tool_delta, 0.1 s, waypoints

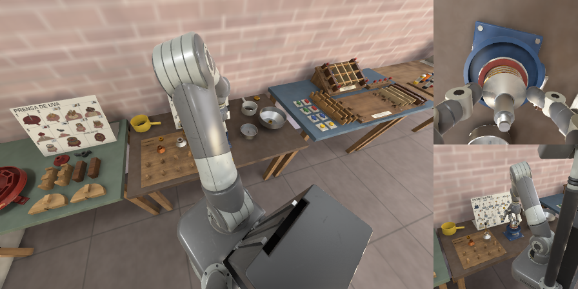R 10 658 611, -1 100 2, -45 -3 89, 54, tips 0 -41 176, 30 96 176, 0 36 178, -30 94 177. Base. Camera 792, 0 80 59, 100 0 0

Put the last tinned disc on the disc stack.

R500500500500500501504t500498499i500512494m500504500r500513494 B499500500
